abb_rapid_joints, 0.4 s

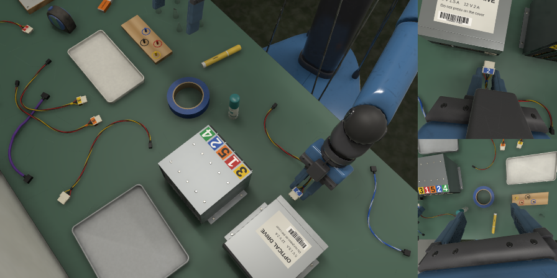R joints -3 12 113 1 -109 -168, 530 -187 273, 28 3 -96, -14 -99 -7, 94. L joints 4 14 64 12 -50 -23, 617 223 49, 50 -12 -86, -23 -97 0, 23. Torso joints 816. Base. Camera 917 202 903, -30 -24 -92, -60 80 -2
T_ROB_R: MoveAbsJ [-3.0,11.8,113.5,1.1,-109.0,-167.9], vmax, fine, tool0;
T_ROB_R: g_MoveTo 94.0;
T_ROB_L: MoveAbsJ [4.5,14.4,64.5,11.8,-50.2,-23.0], vmax, fine, tool0;
T_ROB_L: g_MoveTo 23.1;
Set_torso [816.0];
Set_base [0.0,0.0,0.0];

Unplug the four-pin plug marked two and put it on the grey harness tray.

T_ROB_R: MoveAbsJ [-3.0,11.4,114.2,1.0,-109.0,-167.9], vmax, fine, tool0;
T_ROB_L: MoveAbsJ [0.9,9.7,83.4,5.0,-63.1,-9.5], vmax, fine, tool0;
T_ROB_L: g_MoveTo 0.0;
Set_base [0.7,0.0,-0.1];
